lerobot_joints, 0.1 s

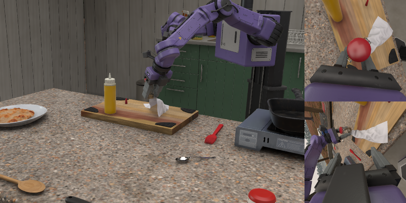R joints 79 21 106 105 44 68 -100, 500 135 262, 39 67 -64, -6 -67 -74, 94. L joints 115 5 -28 61 81 -82 86, 637 337 132, 15 -46 -88, -95 -31 -1, 40. Torso joints 706. Camera 991 1612 470, -26 -93 -27, -96 27 2
{"right_j1.pos": 79.0, "right_j2.pos": 20.7, "right_j3.pos": 106.2, "right_j4.pos": 105.4, "right_j5.pos": 44.2, "right_j6.pos": 68.1, "right_j7.pos": -99.7, "right_grip.pos": 100, "left_j1.pos": 115.4, "left_j2.pos": 4.8, "left_j3.pos": -28.4, "left_j4.pos": 61.2, "left_j5.pos": 81.1, "left_j6.pos": -82.4, "left_j7.pos": 86.4, "left_grip.pos": 42, "t1.pos": 705.7}

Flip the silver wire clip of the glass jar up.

{"right_j1.pos": 55.6, "right_j2.pos": 19.8, "right_j3.pos": 112.7, "right_j4.pos": 104.4, "right_j5.pos": 25.3, "right_j6.pos": 38.7, "right_j7.pos": -86.2, "right_grip.pos": 100, "left_j1.pos": 121.7, "left_j2.pos": 2.1, "left_j3.pos": -27.2, "left_j4.pos": 66.9, "left_j5.pos": 79.6, "left_j6.pos": -87.5, "left_j7.pos": 82.8, "left_grip.pos": 1, "t1.pos": 705.3}
